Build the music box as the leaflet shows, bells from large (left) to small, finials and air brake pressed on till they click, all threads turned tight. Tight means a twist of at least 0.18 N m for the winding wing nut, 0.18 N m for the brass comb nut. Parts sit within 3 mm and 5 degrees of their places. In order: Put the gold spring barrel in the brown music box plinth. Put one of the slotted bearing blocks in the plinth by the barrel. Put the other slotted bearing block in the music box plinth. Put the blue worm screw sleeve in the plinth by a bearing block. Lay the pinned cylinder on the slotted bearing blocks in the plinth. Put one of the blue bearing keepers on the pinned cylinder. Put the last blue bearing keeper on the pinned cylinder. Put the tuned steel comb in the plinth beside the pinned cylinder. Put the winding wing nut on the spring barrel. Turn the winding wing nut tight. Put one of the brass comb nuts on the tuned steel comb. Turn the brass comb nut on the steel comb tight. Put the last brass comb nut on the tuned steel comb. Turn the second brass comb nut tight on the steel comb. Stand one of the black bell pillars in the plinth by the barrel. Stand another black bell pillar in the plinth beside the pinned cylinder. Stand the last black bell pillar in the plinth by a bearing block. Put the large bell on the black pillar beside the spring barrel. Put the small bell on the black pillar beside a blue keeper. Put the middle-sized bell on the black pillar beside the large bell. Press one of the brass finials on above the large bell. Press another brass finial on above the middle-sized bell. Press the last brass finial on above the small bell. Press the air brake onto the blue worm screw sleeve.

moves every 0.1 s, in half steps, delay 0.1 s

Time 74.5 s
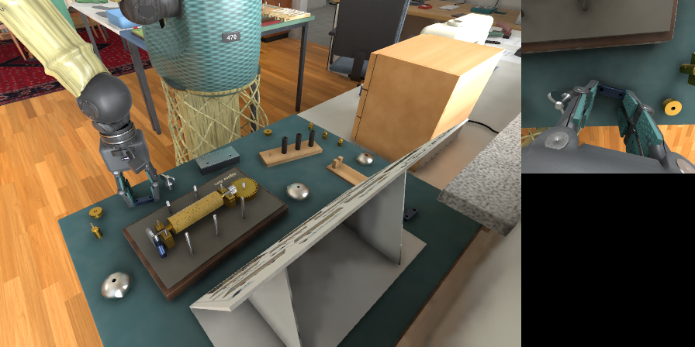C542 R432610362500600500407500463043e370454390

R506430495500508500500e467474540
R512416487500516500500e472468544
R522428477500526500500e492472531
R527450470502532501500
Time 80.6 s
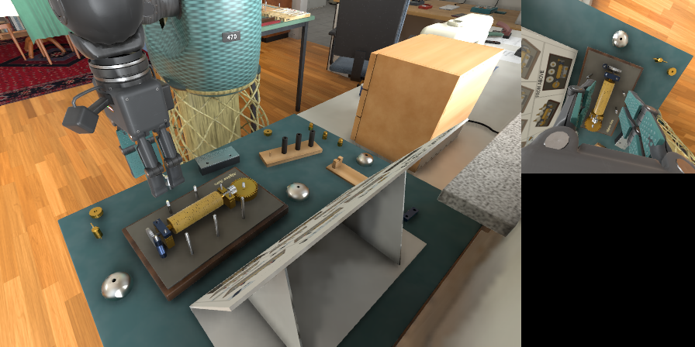C542 R461567331502600498424503565053e393436400

R534470508497462500500
R534482511497462500500
R536488512497462500500
R532492511496462499500e491510488
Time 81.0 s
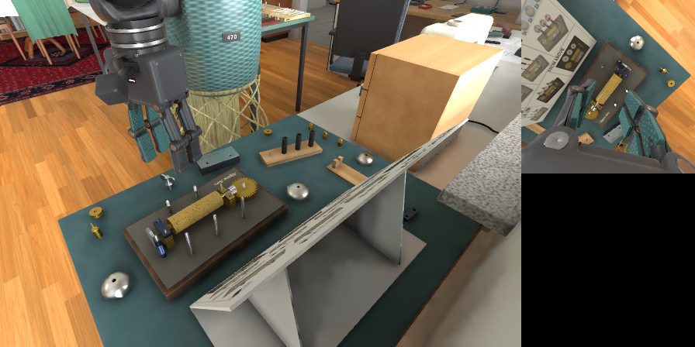C542 R469562333502600496409504541053e392436400

R533496510496464499500e490514487
R533500510496464499500e497512488
R534500511496462499500
R534498511497462500500
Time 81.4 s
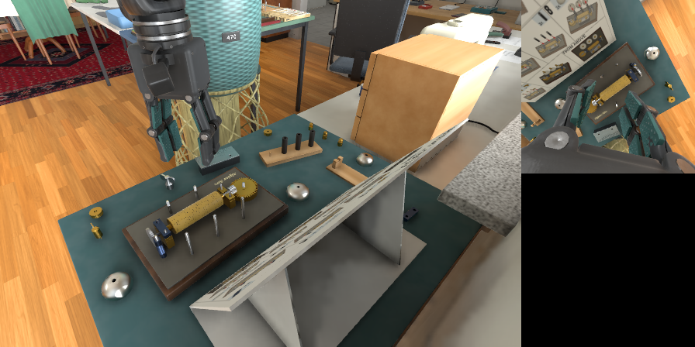C542 R476562335504600493401505513053e391438397

R533500512497462500500
R533500510494464501500
R533500510494464501500e503510490
R533498512494462501500e501514486
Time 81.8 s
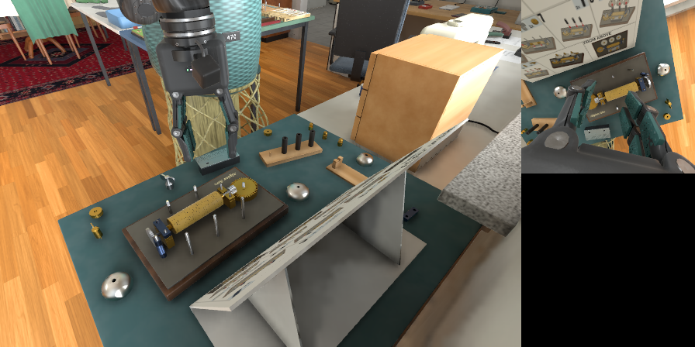C542 R484562338505599491402503481053e393440395

R532500511496462502500e502512487
R533500510496464502500
R534500511494464501500
R534500511494464501500
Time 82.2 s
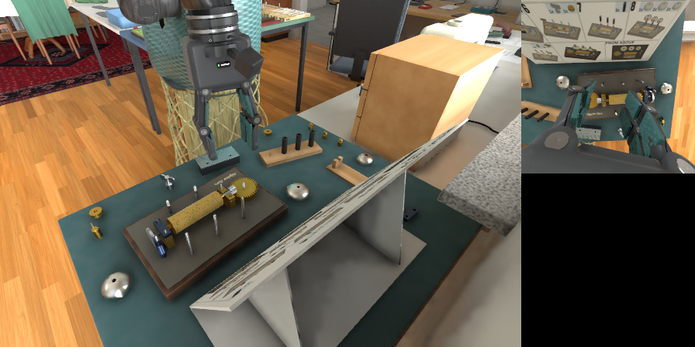C542 R491562340506599489410501457053e395442392

R533500512494462501500
R533500510496462502500e505514486
R534500511495464504500e508514486
R533500510493464502500
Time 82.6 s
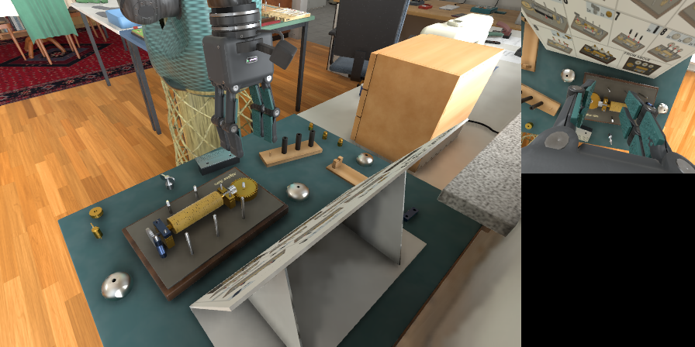C542 R498562342508599487426497433053e397445390

R533498512493464502500
R533498512495462504500
R534500511495462504500
R533500510493464502500e511510488
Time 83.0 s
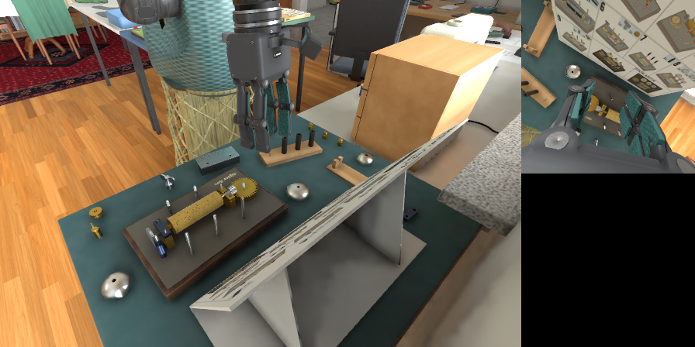C542 R505562344509598485448492415053e401447388

R533500510493464502500e511510488
R532500511494464505500e516510489
R533500510494464505500
R533498510492464504500
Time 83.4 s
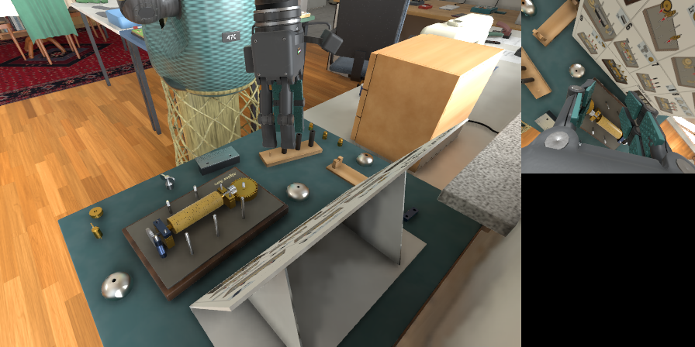C542 R513562346510598483474486404053e404449385

R532500511492464504500
R529500512495470504500
R516500505499482502500
hold
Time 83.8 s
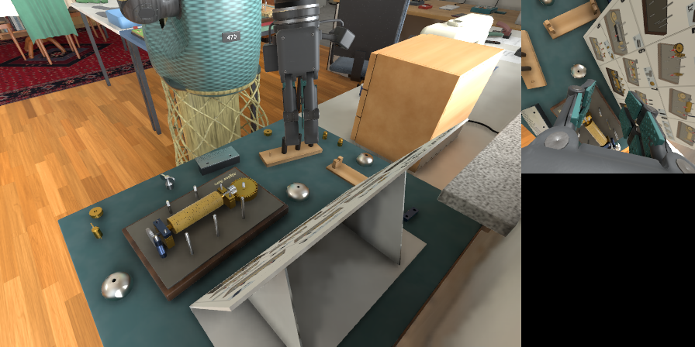C542 R518562348511598481496482402053e408450384

hold
hold
hold
R515500506496486502500
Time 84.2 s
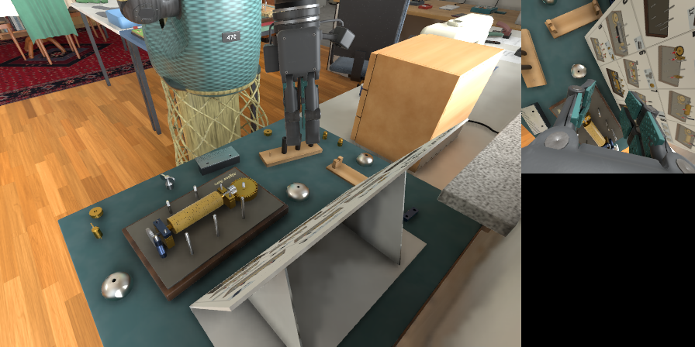C542 R518562348512598481496482402053e407450384

R528498509492470504500e518508493
R534500511492464507500e520512490
R534500511492462507500e522510491
R534500511492462507500
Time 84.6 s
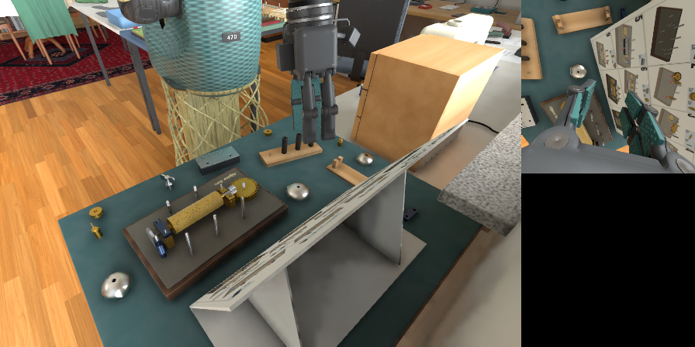C542 R525562350513597479522477405053e412452382

R532498511492464507500
R534500511491464506500
R534500511491464506500
R532500511492464507500e520512493
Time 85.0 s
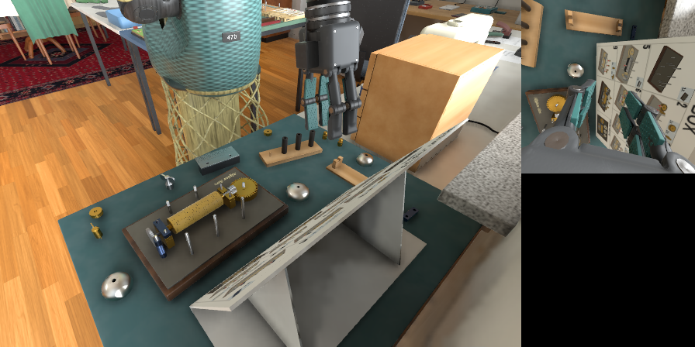C542 R533562353514596476551472419053e418452382

R532498511492464507500e519512492
R533500510492464507500e522508494
R533500510492464507500e524508495
R534500511492466507500e524508498
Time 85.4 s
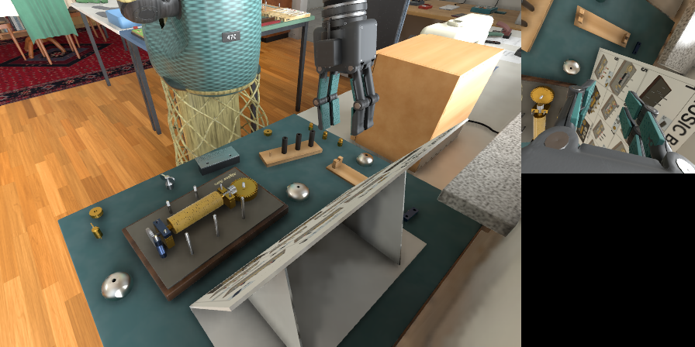C542 R539562355515596475571472435053e423455380

R534500511491466506500e526506499
R533500512490464507500e527506498
R535498514491464508500e527506498
R536500515491464508500e530506500
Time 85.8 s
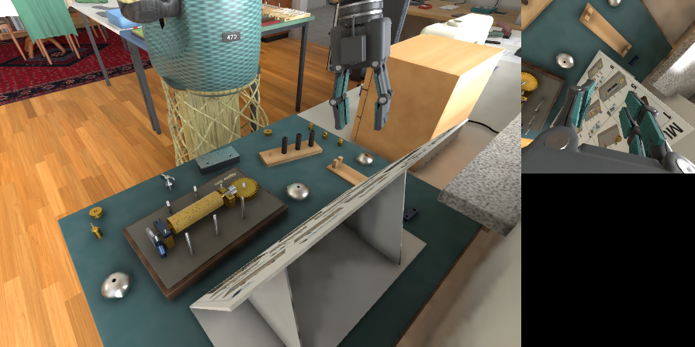C542 R547562357516595472587473459053e429456380

R538500513491464508500e530508500
R536498512491466508500e530508500
R535500514491466508500e529506502
R535500514490466510500e529506502
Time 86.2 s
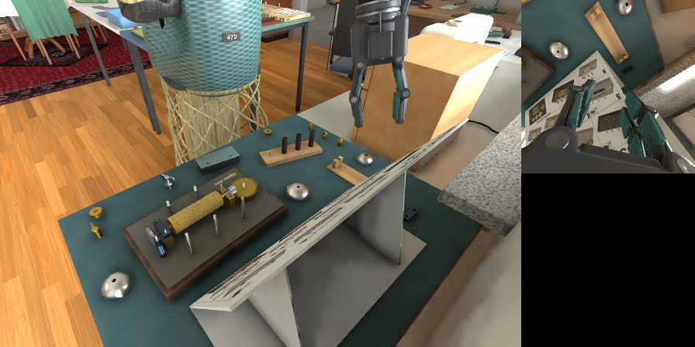C542 R555562360517594471596478486053e435458380

R538500513490464510500
R538500513491464508500
R536504512491466508500
R537506511488466509500
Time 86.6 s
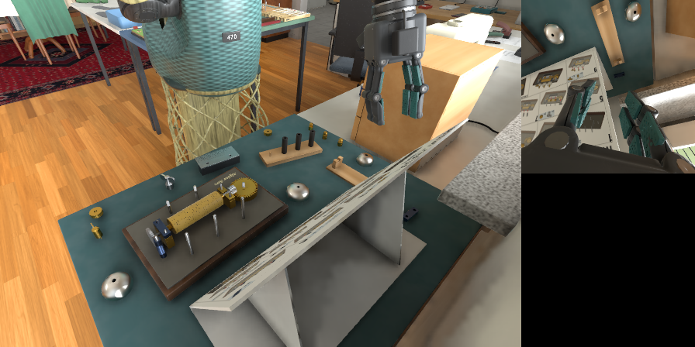C542 R564562363519593468598486517053e442459381

R538510509488466509500e534514501
R540516507490466510500
R539526502490466510500
R540548490490468510500
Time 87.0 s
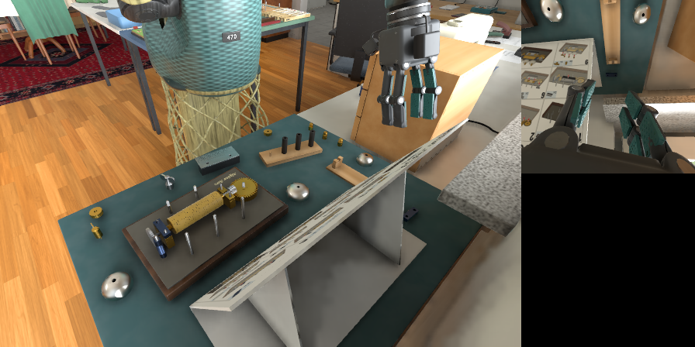C542 R572566364520592466592495540053e451463381

R542570481492474507500e547548488
R534586471495486504500e543562480
R525596464
R520598460
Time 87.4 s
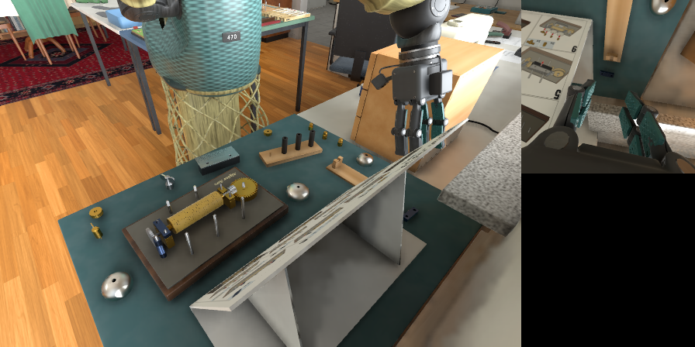C542 R579584358520591465586501551053e461475378

R517598460e532568481
R513586462
R508568469
R504542478
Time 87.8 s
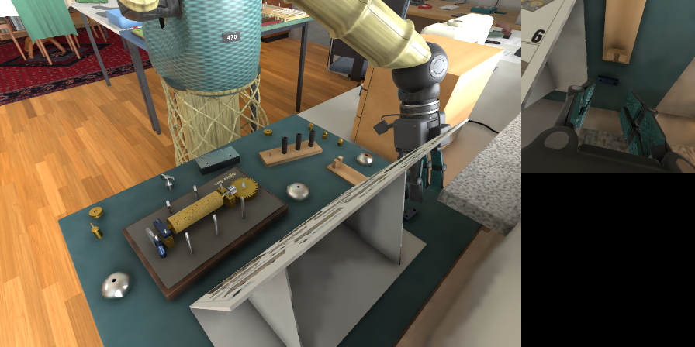C542 R583603350520591465586501551053e468488375

R500526487
R497514490
R496510492
hold
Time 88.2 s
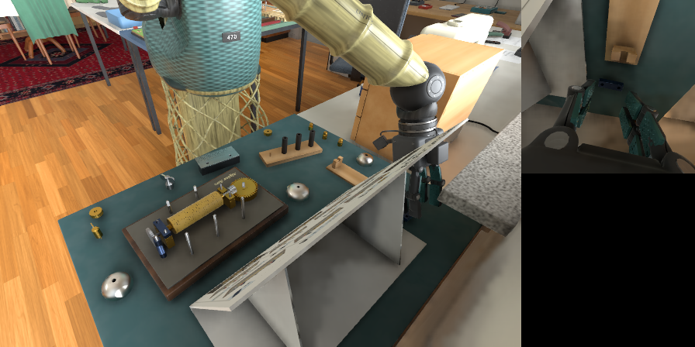C542 R582607347521591465586500551053e468491374

hold
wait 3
R498500499
Re494506495
hold
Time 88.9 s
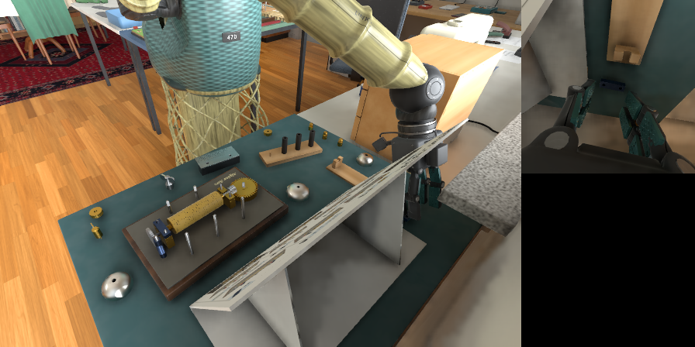C542 R582607347521591465586500551053e468491374

hold
hold
hold
hold
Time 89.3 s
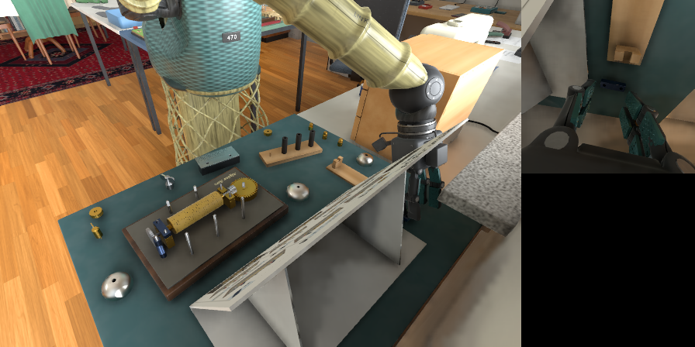C542 R582607347521591465586500551053e468491373

hold
R500502500
R502506501
R503510500
R503512500
R503510500
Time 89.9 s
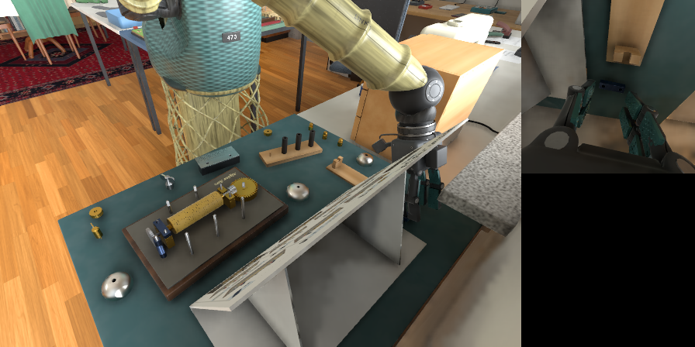C542 R583609347521591465586500551053e469493374

R503510500502500501500
R504510498
R502510497
R501506498
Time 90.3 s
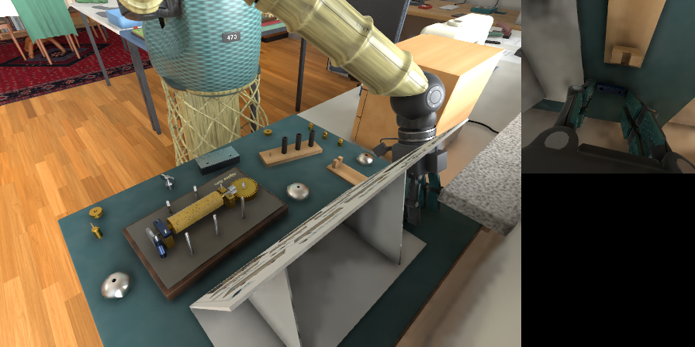C542 R583611347520592465586500551053e470494373

hold
R500500500500500500483
hold
hold
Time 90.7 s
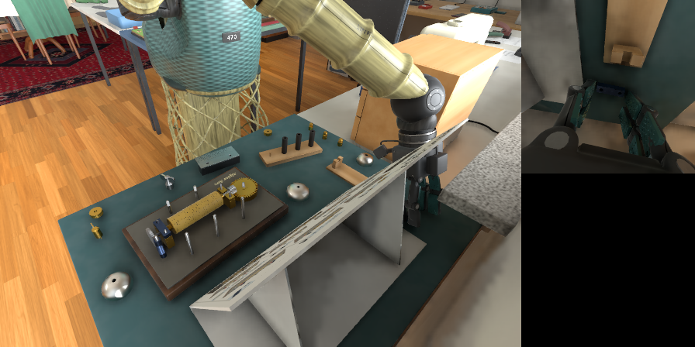C542 R583611346520592465586500551044e470495373

hold
hold
hold
R498484506
R495468514
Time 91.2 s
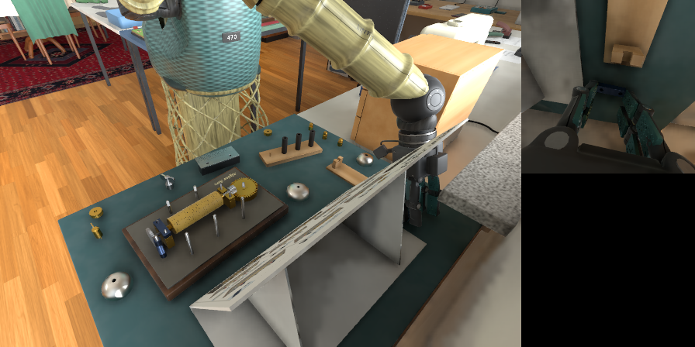C542 R583609347520592465586500551044e470494374

R494458518e484474501
R494458518
R494458518
R494458518
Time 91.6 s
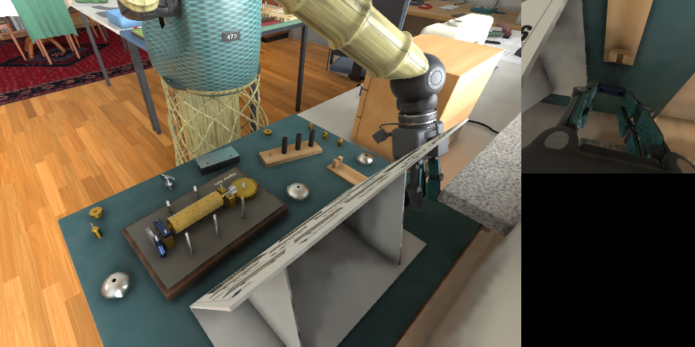C542 R581600351520592465586500551044e467487375

R493458520
R492458517e482474504
R491458516e480476503
R491458516
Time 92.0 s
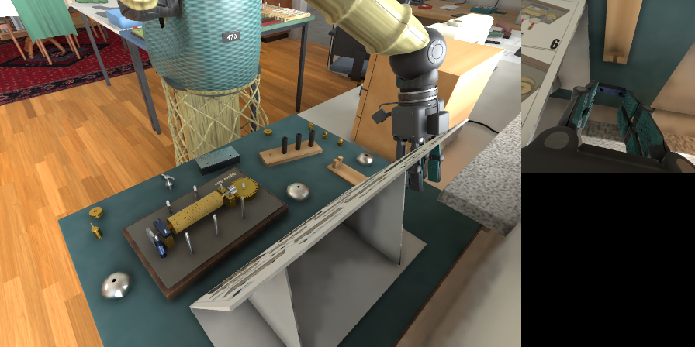C542 R580592355520592465586500551044e463480376

R491458516
R490458517
R491458516
R491458516e479476504
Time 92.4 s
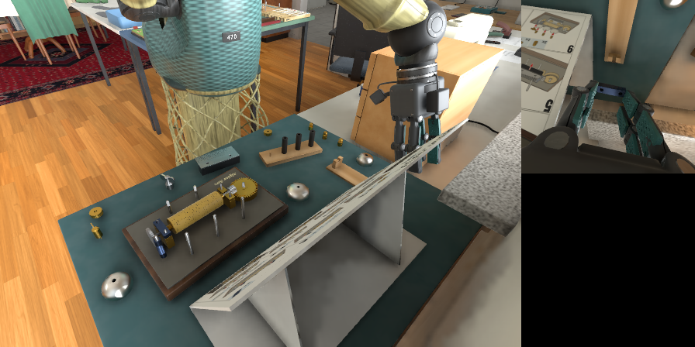C542 R578583358520592465586500551044e460473378

R490458517e479480502
R489458514
R486460515500502500500
R482462514501504498500
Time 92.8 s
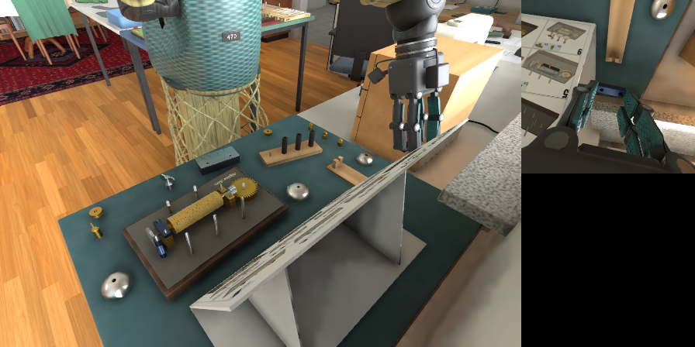C542 R575574361520592465586500550044e455468379

R476462512503506500500
R468468509504510501500
R456470502504516501500e466480502
R444476501506522502500e457480500
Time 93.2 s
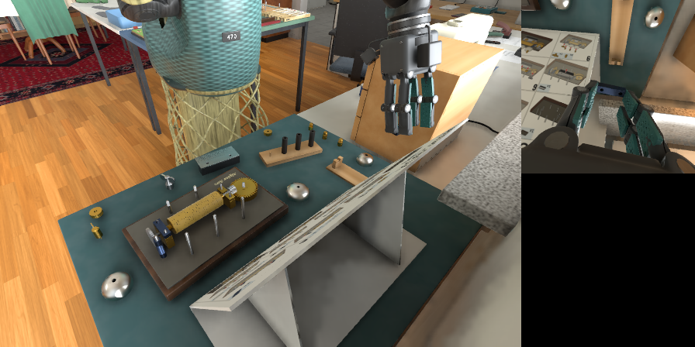C542 R568567363518592466590499543044e448462380

R431482495506528502500e454478501
R420492490508534503500e450480500
R414496485508538503500e449480501
R415500483506538502500e452482501
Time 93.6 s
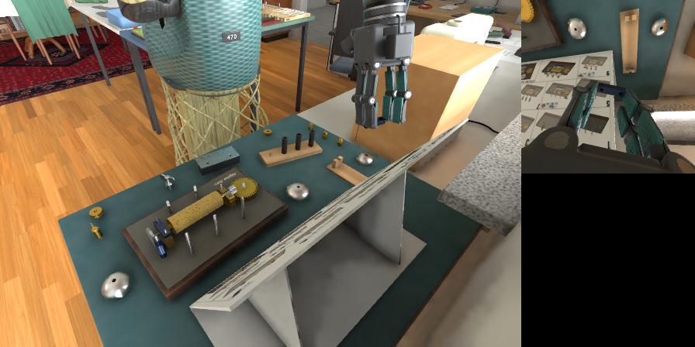C542 R551564361509594467598498520044e437458381

R415500486505540504500e453482502
R417500487505540504500e456484505
R420500487503538502500e455484506
R418498486502538504500e457484507
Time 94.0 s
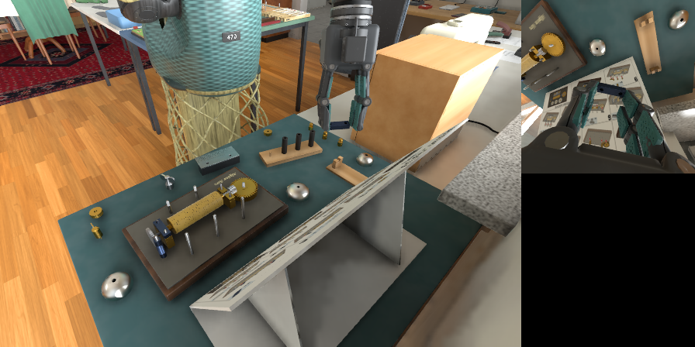C542 R530564358498595470599498487044e426454382

R417500487501538506500e458484509
R417500487499540504500e460484510
R415500486499540504500e460484510
R418498486498538503500e462484511
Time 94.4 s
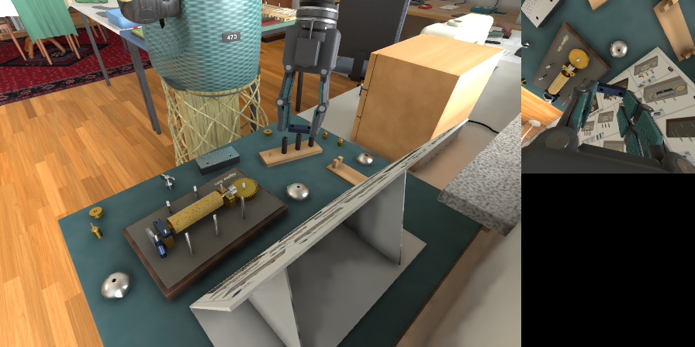C542 R512564355487595472591500459044e417450384

R417500487496538505500e463484512
R417500487495538506500e465484513
R418502486494538505500e466488512
R418508486494538505500
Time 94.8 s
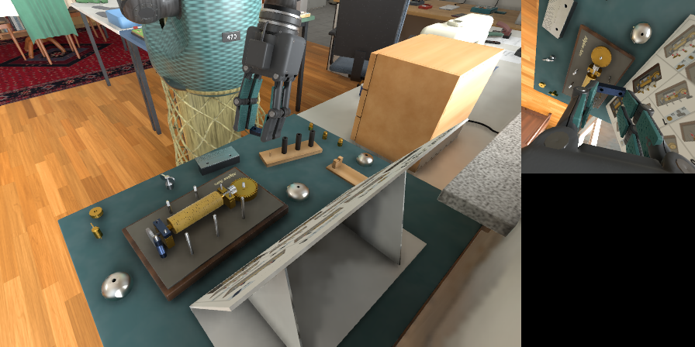C542 R493565352477594474576501434044e408447386

R421530488494536505500
R431554488494532505500e493508492
R454582491495522504500e512526477
R478596496496510502500e531536468
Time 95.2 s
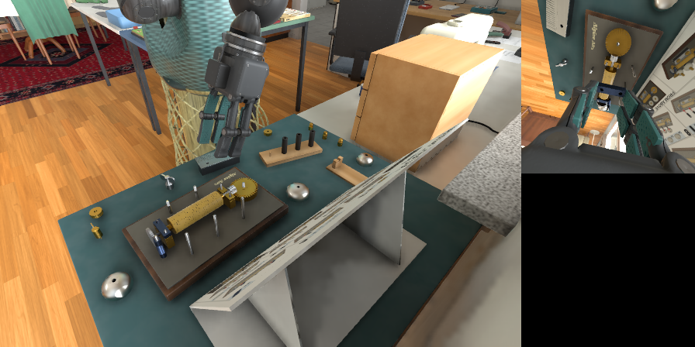C542 R481579350469592476561500421044e406449385

R493586500499504502500e534534471
R500562500e527528478
R500538500e514520485
R500522500
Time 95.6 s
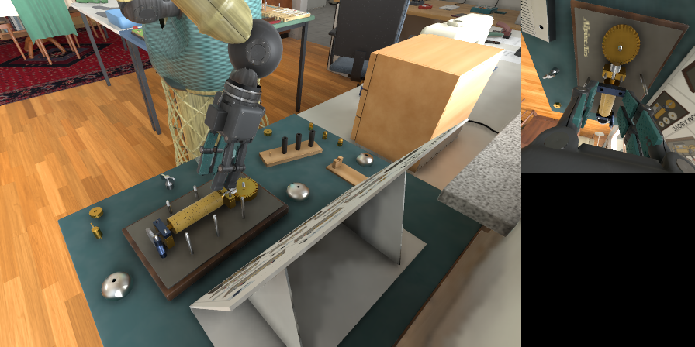C542 R480591350468592476560500420044e412456379

R502510501
R502504501
R502502501
hold
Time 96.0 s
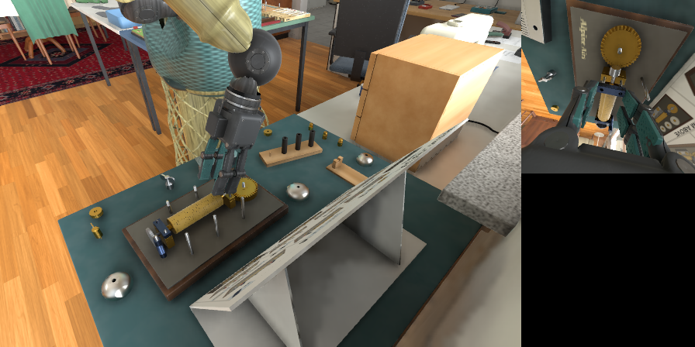C542 R480592350468592476560500420044e413456379

hold
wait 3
R502500504
R504502505
R503506502
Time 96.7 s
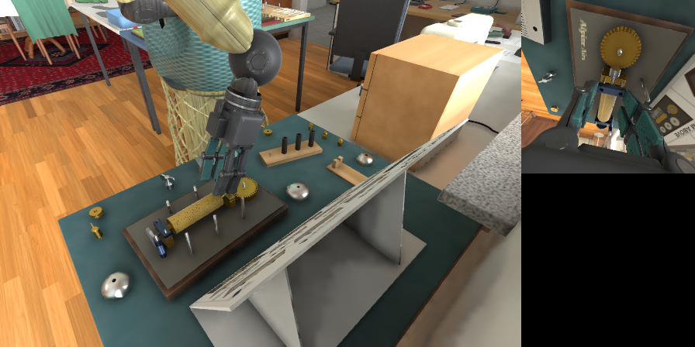C542 R481593351468592476560500420044e413456379

R502508501
R500510500
R500508500
R500508500
